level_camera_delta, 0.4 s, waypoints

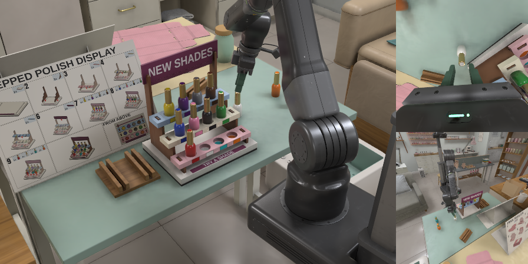R 108 800 1374, -23 97 2, -9 0 -100, 33. Base. Camera 921, -2 58 81, 100 3 0

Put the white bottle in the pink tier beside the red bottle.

R497532500500499500500 B500500500
